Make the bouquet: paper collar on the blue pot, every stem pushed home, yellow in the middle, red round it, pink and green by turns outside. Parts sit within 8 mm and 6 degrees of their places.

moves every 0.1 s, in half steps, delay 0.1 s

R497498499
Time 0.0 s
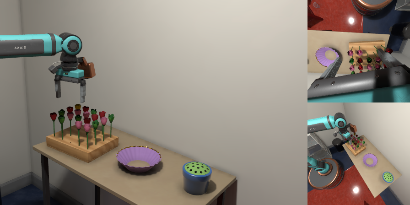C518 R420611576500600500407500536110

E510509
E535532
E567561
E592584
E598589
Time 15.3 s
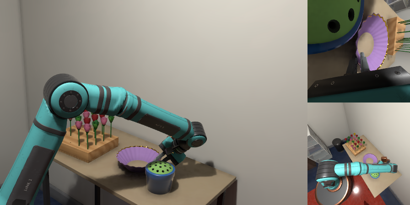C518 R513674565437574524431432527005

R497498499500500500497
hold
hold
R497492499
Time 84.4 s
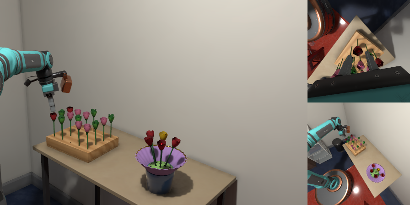C518 R391635608516598506468500595039

hold
hold
R501514498500500500497
R501532498
R501554498
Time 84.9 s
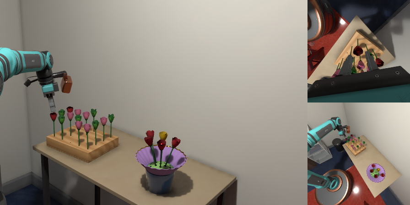C518 R391636608516598506468500595036

R501562498
R501554498
R501538498
hold
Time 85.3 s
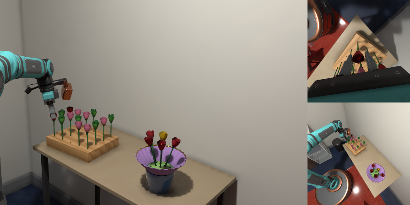C518 R391645608516598505468500595036

hold
hold
R501498498500500500497
hold
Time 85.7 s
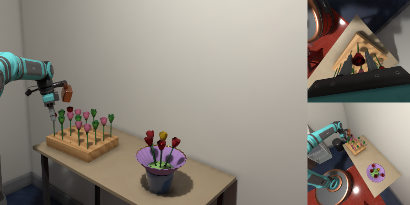C518 R391646608516598506468500595036

hold
hold
hold
R501496496502500501497
hold
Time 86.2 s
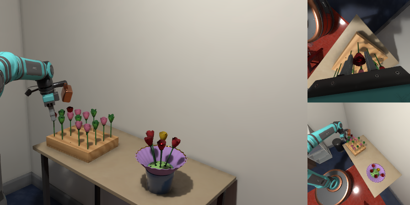C518 R391647608516598505468500595033

hold
R501498498500500500497
hold
R501494498
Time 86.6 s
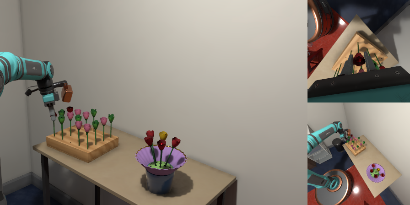C518 R391646608516598506468500595031

R501472498500500500497
R501442498
R501404498
R501374498500500500497
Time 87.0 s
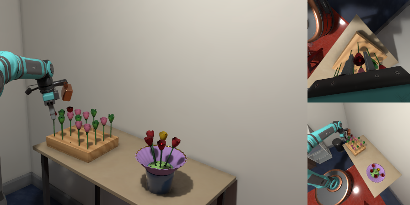C518 R391644608516598506468500595029

R501354498
R501346496
R507344494500500500497
R515344489
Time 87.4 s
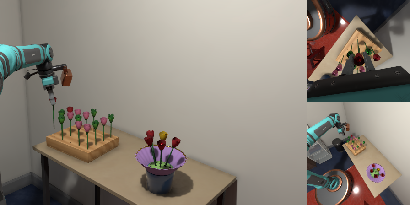C518 R391624608516598506468500595027

R535350482498500499500
R556360473496500500500
R583384460494500500497
R607412448493500502500
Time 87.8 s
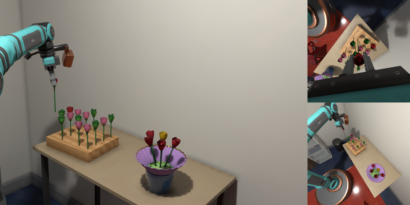C518 R395601607516599505468500595026

R625446440492500499500
R635472435491500501500
R640496433492500499500
R642510433492500499500
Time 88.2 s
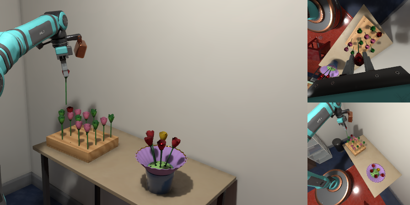C518 R412591599516599501468504595025

R643520431490500498500
R643522431490500498500
R642526433490500498500
R642524433492500499500
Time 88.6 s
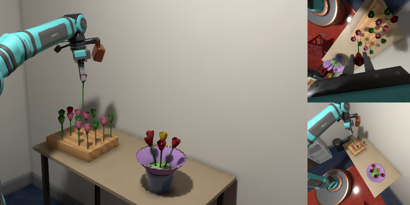C518 R434593589516599497468508594025

R642524432492500499500
R642524432490500498500
R644526433490500498500
R643526433490500498500
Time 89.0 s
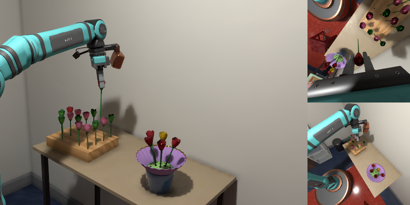C518 R455596579515599493468512594025

R643526433490500498500
R642524432490500498500
R641524432490500498500
R641524432490500498500
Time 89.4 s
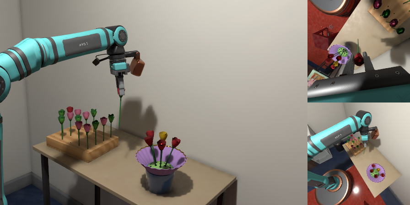C518 R477600569515598488468517593025

R643526434490500498500
R642526434492500499500
R641526433492500499500
R636528434492500499500
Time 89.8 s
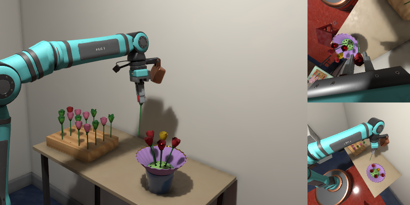C518 R498604560515597483468521592025

R610542441492500499500
R578556450
R542554467
R517540478
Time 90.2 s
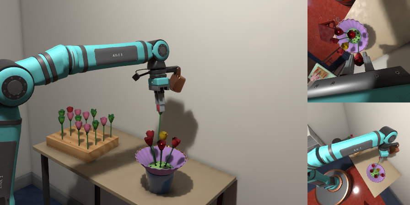C518 R517610550515597479468524591025

hold
hold
hold
hold
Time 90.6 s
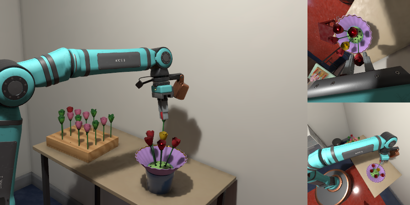C518 R519615548515597479468525591025

R498498499
R498498499
hold
hold
R496498500
R494496500
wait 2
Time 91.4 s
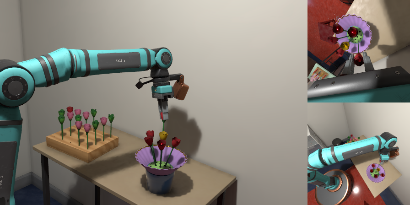C518 R519615548515596479468525591025

hold
hold
R497512497498500499500
R496526492
R496538488
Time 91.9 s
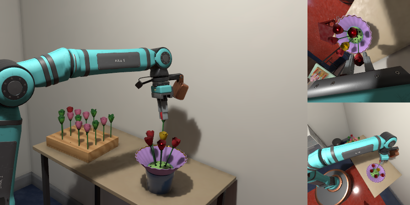C518 R519615548515596479468525591025

R497544486498500499500
R495546485
R497548486
R497550486
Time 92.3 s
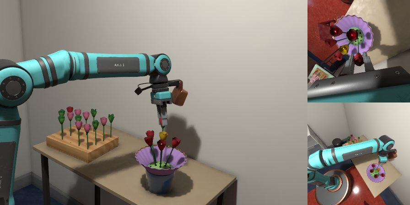C518 R519622546516596477468527591025

R497550484
R497542486
R497528490
R496514494
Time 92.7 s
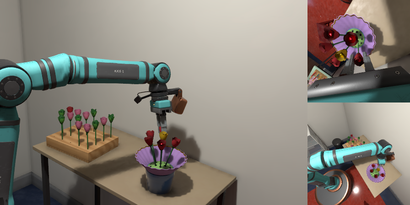C518 R519630544516596477468527591025

hold
hold
R498500499
hold
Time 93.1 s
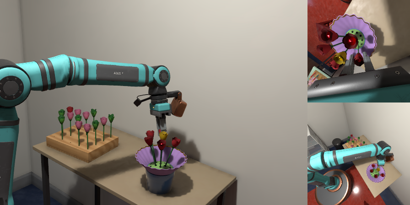C518 R518632544516596477468527591025

hold
R498500499500500500514
hold
hold
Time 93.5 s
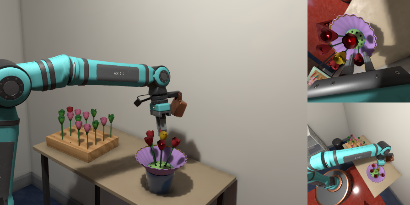C518 R519632544516596477468527591037

hold
R497484501
R497462507
R485442522
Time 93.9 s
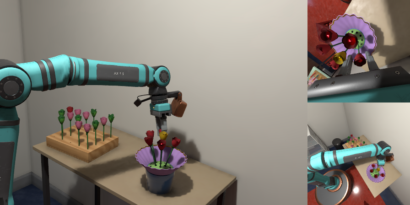C518 R519631544516596477468527591039

R465432542503500499500
R438444562505500498500
R412466576508500496500
R392490583510498495500
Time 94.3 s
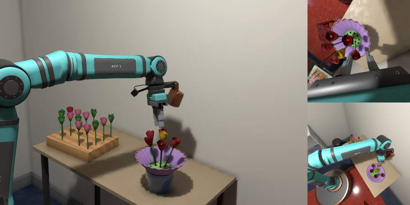C518 R513623550516596479468526591039

R382504586510498495500
R378512586511498493500
R378514588511500494500
R377514590512500496500
